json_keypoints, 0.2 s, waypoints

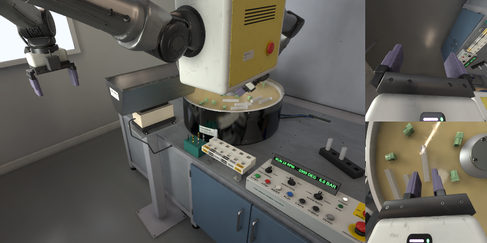R 336 -579 284, 57 42 -71, 59 -80 0, 26. L 313 438 634, 0 0 -100, 0 -100 0, 94. Base. Camera -438 622 858, 65 -59 -48, -69 -72 -6
{"right": {"points": [267.4, -629.2, 368.6, 321.8, -560.1, 283.7, 349.3, -597.4, 283.7]}, "left": {"points": [313.1, 437.6, 754.2, 313.1, 380.6, 634.1, 313.1, 494.6, 634.2]}, "base": [0.0, 0.0, 0.000]}

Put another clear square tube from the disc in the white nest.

{"right": {"points": [271.9, -623.1, 360.6, 326.2, -554.0, 275.7, 353.9, -591.2, 275.7]}}
